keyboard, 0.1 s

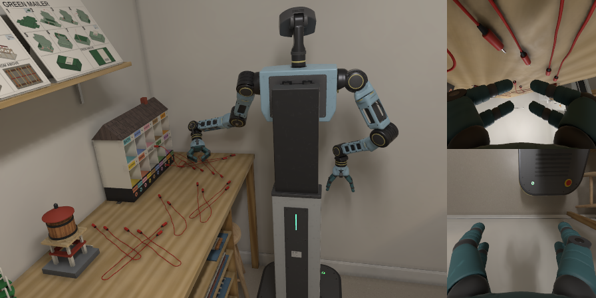R 555 953 1734, 0 100 0, -96 0 26, 112, tips 19 -66 131, 19 66 131, -19 66 131, -19 -66 131. L -199 780 1829, 8 69 -72, 99 0 12, 22, tips 19 19 109, 19 -19 109, -19 -19 109, -19 19 109. Base. Camera 1681, -3 36 93, 100 8 0

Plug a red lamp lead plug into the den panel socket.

L> f4 x1
